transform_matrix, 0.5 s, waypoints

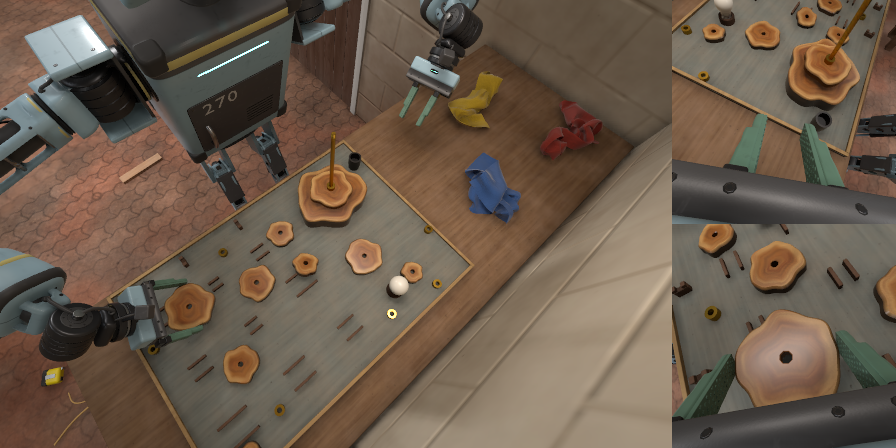R 422 -380 72, 11 64 -76, 97 -23 -6, 102. L 416 291 202, 20 -68 -70, -96 -27 0, 36. Base. Camera 706 -228 794, -29 29 -91, 64 76 4
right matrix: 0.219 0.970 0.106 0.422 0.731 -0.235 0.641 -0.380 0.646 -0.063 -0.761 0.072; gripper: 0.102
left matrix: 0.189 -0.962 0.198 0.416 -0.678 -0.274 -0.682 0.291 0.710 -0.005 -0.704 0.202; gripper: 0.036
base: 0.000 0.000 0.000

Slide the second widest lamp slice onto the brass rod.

right matrix: 0.167 0.980 0.108 0.388 0.721 -0.196 0.664 -0.223 0.672 -0.033 -0.740 0.175; gripper: 0.092
left matrix: 0.190 -0.962 0.198 0.416 -0.678 -0.274 -0.682 0.291 0.710 -0.005 -0.704 0.202
